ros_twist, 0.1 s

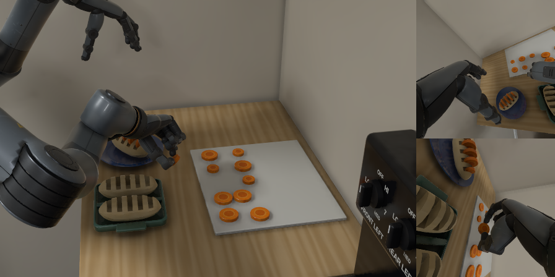R 549 -186 988, 44 -41 -80, 73 69 5, 12, tips 17 26 107, 26 65 109, 6 44 67, -13 41 60. L 505 6 1187, 0 0 -100, -100 0 0, 96, tips 17 13 122, 29 -106 123, 6 -107 125, -18 -107 121. Base. Camera 26 -1090 1637, 48 72 -50, 83 -56 0

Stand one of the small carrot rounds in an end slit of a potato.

right_twist: {linear: {x: -0.055, y: 0.024, z: 0.007}, angular: {x: -0.41, y: -0.47, z: 0.34}}
right_gripper: {position: 0.009}
right_thumb: {thumb_x: 0.000, thumb_y: 0.000, thumb_z: 0.000}
right_index: {index_x: 0.000, index_y: 0.000, index_z: 0.000}
right_middle: {middle_x: 0.000, middle_y: 0.000, middle_z: 0.000}
right_ring: {ring_x: 0.000, ring_y: 0.000, ring_z: 0.000}
left_twist: {linear: {x: 0.000, y: 0.000, z: 0.000}, angular: {x: 0.00, y: 0.00, z: 0.00}}
left_gripper: {position: 0.096}
left_thumb: {thumb_x: 0.000, thumb_y: 0.000, thumb_z: 0.000}
left_index: {index_x: 0.000, index_y: 0.000, index_z: 0.000}
left_middle: {middle_x: 0.000, middle_y: 0.000, middle_z: 0.000}
left_ring: {ring_x: 0.000, ring_y: 0.000, ring_z: 0.000}
cmd_vel: {linear: {x: 0.000, y: 0.000}, angular: {z: 0.00}}
